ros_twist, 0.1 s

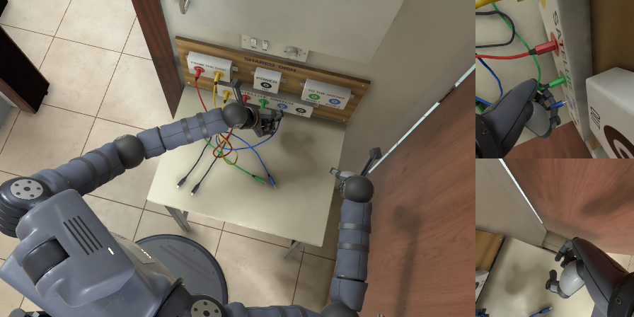R 611 -319 135, 22 66 -72, 26 -75 -61, 11, tips 18 29 106, 18 65 108, 6 44 74, -10 41 66, -22 40 59. L 700 -83 87, 67 -70 -26, 6 -30 95, 0, tips 17 -39 106, 18 -59 109, 7 -45 63, -10 -43 55, -22 -42 51. Base. Camera 149 -267 1368, 26 17 -95, 54 -84 0

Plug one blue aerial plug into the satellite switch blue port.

right_twist: {linear: {x: 0.000, y: 0.000, z: 0.000}, angular: {x: 0.00, y: 0.00, z: 0.00}}
right_gripper: {position: 0.011}
right_thumb: {thumb_x: 0.000, thumb_y: 0.000, thumb_z: 0.000}
right_index: {index_x: 0.000, index_y: 0.000, index_z: 0.000}
right_middle: {middle_x: 0.000, middle_y: 0.000, middle_z: 0.000}
right_ring: {ring_x: 0.000, ring_y: 0.000, ring_z: 0.000}
right_little: {little_x: 0.000, little_y: 0.000, little_z: 0.000}
left_twist: {linear: {x: -0.052, y: -0.017, z: 0.001}, angular: {x: 0.02, y: -0.01, z: -0.01}}
left_gripper: {position: 0.000}
left_thumb: {thumb_x: 0.000, thumb_y: 0.000, thumb_z: 0.000}
left_index: {index_x: 0.000, index_y: 0.000, index_z: 0.000}
left_middle: {middle_x: 0.000, middle_y: 0.000, middle_z: 0.000}
left_ring: {ring_x: 0.000, ring_y: 0.000, ring_z: 0.000}
left_little: {little_x: 0.000, little_y: 0.000, little_z: 0.000}
cmd_vel: {linear: {x: 0.000, y: 0.000}, angular: {z: 0.00}}
